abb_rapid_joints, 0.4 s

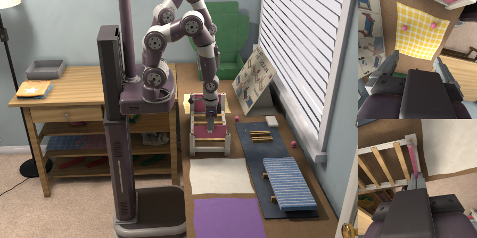R joints 10 4 50 116 3 9 -7, 300 -229 914, 1 1 -100, -10 -99 -1, 5. L joints 18 23 5 126 1 26 -108, 362 286 993, 0 -1 -100, -100 -1 0, 94. Torso joints 752. Base. Camera 50 -1794 1876, 6 86 -50, 100 -8 -2
T_ROB_R: MoveAbsJ [10.0,3.9,49.9,116.5,2.7,9.1,-6.8], vmax, fine, tool0;
T_ROB_R: g_MoveTo 4.9;
T_ROB_L: MoveAbsJ [18.1,23.1,4.6,126.2,0.6,26.2,-108.0], vmax, fine, tool0;
T_ROB_L: g_MoveTo 94.0;
Set_torso [751.8];
Set_base [0.0,0.0,0.0];

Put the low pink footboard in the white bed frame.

T_ROB_R: MoveAbsJ [10.0,5.6,51.0,115.2,3.1,7.6,-7.3], vmax, fine, tool0;
T_ROB_R: g_MoveTo 0.0;
